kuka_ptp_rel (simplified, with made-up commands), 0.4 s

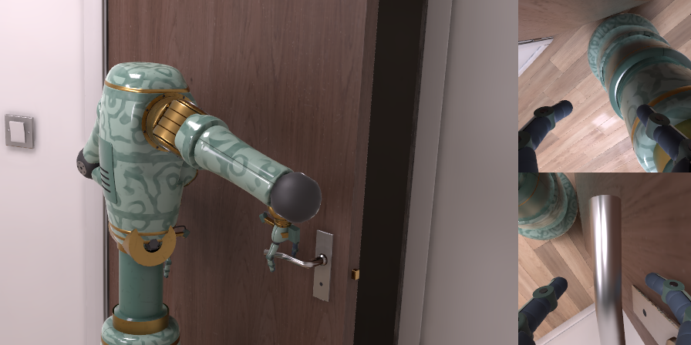R joints 57 67 -88 136 53 -63 54, 263 -142 1011, 17 24 -96, 92 31 24, 52, tips 0 -31 97, 0 32 96. L joints -9 51 -59 139 14 -88 160, 98 133 915, 0 0 -100, 0 -100 0, 43, tips 0 27 97, 0 -27 97. Torso joints 544. Camera -564 -1632 1644, 44 86 -25, 89 -45 4

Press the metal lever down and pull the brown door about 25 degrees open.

R: PTP_REL {A1 4.15, A2 19.29, A3 4.88, A4 1.80, A5 22.87, A6 6.40, A7 -21.32}
R: GRIP(50.8)
L: GRIP(43.1)
